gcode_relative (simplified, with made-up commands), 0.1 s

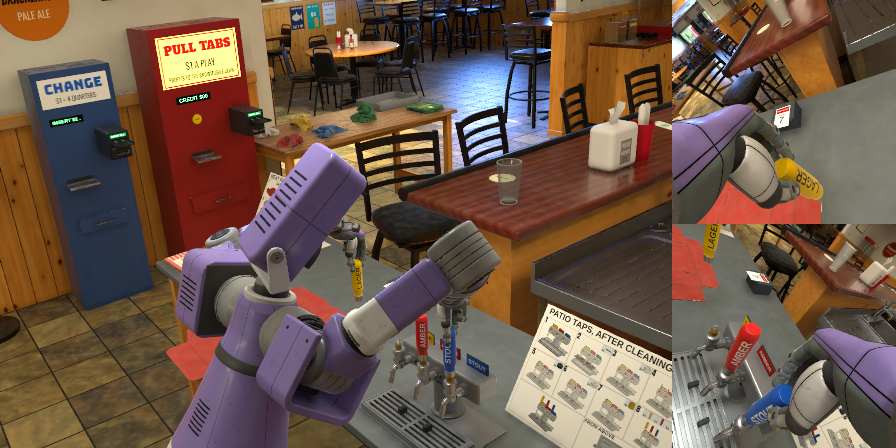R 460 -84 308, -2 0 -100, 81 59 -1, 22, tips 16 25 124, 25 61 125, 6 62 125, -10 43 56. L 504 323 335, 0 -1 -100, -91 -42 1, 22, tips 15 -27 124, 24 -65 125, 6 -65 125, -10 -43 55. Base. Camera -504 -1070 1143, 52 77 -37, 80 -59 -8

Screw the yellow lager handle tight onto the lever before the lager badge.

T1 G91 G1 X0.1 Y-0.2 Z-1.1 A0.0 B0.0 C-7.5 S6.9
T1 M100 (thumb) 1.0 4.0 -2.0
T1 M100 (index) -0.9 -2.0 -1.0
T1 M100 (middle) 0.1 -1.9 -1.0
T2 G91 G1 X0.0 Y0.0 Z0.0 A0.0 B0.0 C0.0 S7.1
